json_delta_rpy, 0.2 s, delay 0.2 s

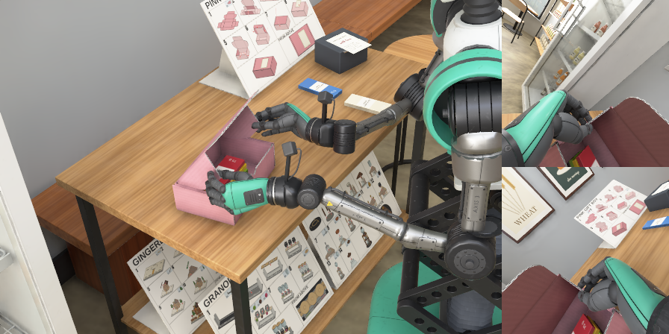R 527 -11 131, 95 25 -16, 26 -97 0, 1, tips 14 37 124, 23 53 126, 4 53 125, -12 53 121, -27 52 109. L 571 201 130, 77 -61 -17, -62 -78 0, 0, tips 13 -38 124, 21 -53 125, 4 -53 126, -13 -56 120, -28 -49 109. Base. Camera 177 1270 1040, 22 -75 -62, -97 -23 -6

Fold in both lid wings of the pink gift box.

{"right": {"grip": 0.00}, "left": {"position": {"x": -1.0, "y": 0.4, "z": -0.8}, "thumb": {"thumb_x": 1.6, "thumb_y": -0.2, "thumb_z": -0.7}}}
